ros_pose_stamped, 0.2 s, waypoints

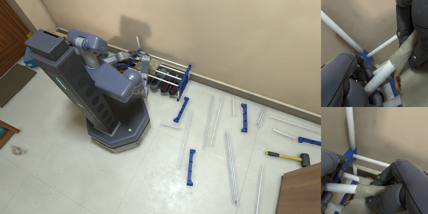R 582 83 249, -1 50 -87, 100 3 0, 0, tips 15 37 124, 22 49 125, 5 48 125, -12 48 121, -28 49 109. L 580 171 224, 19 -1 -98, -98 -7 -19, 21, tips 17 -21 106, 17 -70 108, 6 -43 74, -9 -41 66, -22 -39 59. Base. Camera -406 -697 1586, 40 26 -88, 46 -89 -5
right_pose: {position: {x: 0.5822, y: 0.0827, z: 0.2486}, orientation: {x: -0.673, y: -0.692, z: -0.183, w: 0.184}}
right_gripper: {position: 0.0000}
right_thumb: {thumb_x: 0.0147, thumb_y: 0.0367, thumb_z: 0.1244}
right_index: {index_x: 0.0222, index_y: 0.0489, index_z: 0.1251}
right_middle: {middle_x: 0.0045, middle_y: 0.0481, middle_z: 0.1253}
right_ring: {ring_x: -0.0124, ring_y: 0.0480, ring_z: 0.1209}
right_little: {little_x: -0.0276, little_y: 0.0486, little_z: 0.1088}
left_pose: {position: {x: 0.5799, y: 0.1713, z: 0.2237}, orientation: {x: -0.727, y: 0.679, z: -0.077, w: 0.061}}
left_gripper: {position: 0.0205}
left_thumb: {thumb_x: 0.0170, thumb_y: -0.0212, thumb_z: 0.1059}
left_index: {index_x: 0.0168, index_y: -0.0704, index_z: 0.1079}
left_middle: {middle_x: 0.0056, middle_y: -0.0431, middle_z: 0.0742}
left_ring: {ring_x: -0.0095, ring_y: -0.0405, ring_z: 0.0657}
left_little: {little_x: -0.0217, little_y: -0.0395, little_z: 0.0591}
base: {forward: 0.0000, left: 0.0000, turn_left: 0.000}

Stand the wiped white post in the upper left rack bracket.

right_pose: {position: {x: 0.5822, y: 0.0826, z: 0.2489}, orientation: {x: -0.673, y: -0.692, z: -0.183, w: 0.184}}
right_gripper: {position: 0.0004}
right_thumb: {thumb_x: 0.0162, thumb_y: 0.0495, thumb_z: 0.1203}
right_index: {index_x: 0.0200, index_y: 0.0399, index_z: 0.1215}
right_middle: {middle_x: 0.0040, middle_y: 0.0454, middle_z: 0.1238}
right_ring: {ring_x: -0.0124, ring_y: 0.0475, ring_z: 0.1209}
right_little: {little_x: -0.0275, little_y: 0.0492, little_z: 0.1095}
left_pose: {position: {x: 0.5714, y: 0.1714, z: 0.2307}, orientation: {x: -0.742, y: 0.660, z: -0.107, w: 0.038}}
left_gripper: {position: 0.0209}
left_thumb: {thumb_x: 0.0170, thumb_y: -0.0213, thumb_z: 0.1063}
left_index: {index_x: 0.0166, index_y: -0.0704, index_z: 0.1079}
left_middle: {middle_x: 0.0056, middle_y: -0.0431, middle_z: 0.0743}
left_ring: {ring_x: -0.0095, ring_y: -0.0406, ring_z: 0.0657}
left_little: {little_x: -0.0215, little_y: -0.0395, little_z: 0.0587}
base: {forward: 0.0001, left: 0.0000, turn_left: 0.000}
